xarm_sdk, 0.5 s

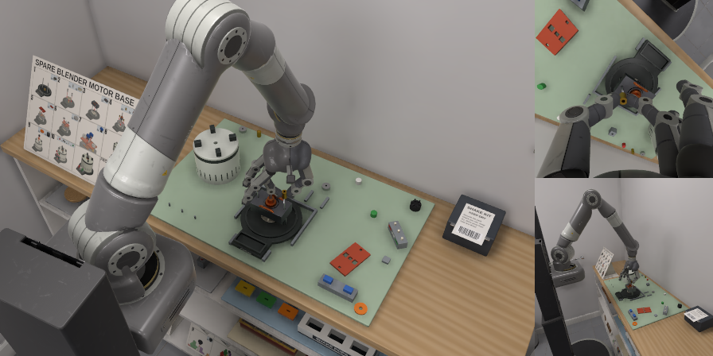R 505 -122 163, -2 5 -100, -44 90 5, 7, tips 0 -18 175, 30 95 176, 0 13 178, -30 94 177. Base. Camera -338 -505 1197, 61 31 -73, 43 -90 -2
arm.set_servo_cartesian([504.9, -121.8, 162.7, 176.9, 0.0, -154.1])
arm.set_gripper_position(42)
arm.move_thumb(0.0, -17.7, 175.4)
arm.move_index(30.3, 95.0, 176.4)
arm.move_middle(0.0, 13.1, 177.8)
arm.move_ring(-30.3, 94.4, 176.6)
base.move(0.0, 0.0, 0.0)

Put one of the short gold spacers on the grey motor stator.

arm.set_servo_cartesian([507.3, -120.2, 156.1, 177.1, 0.0, -154.7])
arm.set_gripper_position(0)
arm.move_thumb(0.0, -6.8, 171.5)
arm.move_index(30.3, 95.2, 176.4)
arm.move_middle(0.0, -2.9, 171.0)
arm.move_ring(-30.3, 94.2, 176.8)
